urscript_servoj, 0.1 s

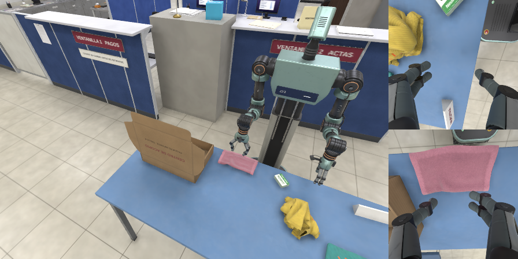R joints -5 -6 121 -6 -107 -93, 406 -217 136, 15 0 -99, 0 100 0, 60, tips 0 -39 146, 12 38 146, -12 38 146. L joints -7 4 123 4 -107 2, 390 252 131, 14 0 -99, -99 0 -14, 84, tips 0 51 145, 12 -50 146, -12 -50 147. Torso joints 829. Base. Camera 1310 -63 1122, -66 -35 -67, -45 89 -2
servoj([-0.0841, -0.1027, 2.1040, -0.1067, -1.8693, -1.6216]) # right
rq_move(134) # right
set_thumb([0.000, -0.039, 0.146]) # right
set_index([0.012, 0.038, 0.146]) # right
set_middle([-0.012, 0.038, 0.146]) # right
servoj([-0.1304, 0.0739, 2.1385, 0.0769, -1.8695, 0.0408]) # left
rq_move(85) # left
set_thumb([0.000, 0.051, 0.145]) # left
set_index([0.012, -0.050, 0.146]) # left
set_middle([-0.012, -0.050, 0.147]) # left
set_torso([0.829])
set_base([0.000, 0.000, 0.0000])

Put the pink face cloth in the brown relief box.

rq_move(133) # right
rq_move(84) # left
set_index([0.012, -0.051, 0.146]) # left
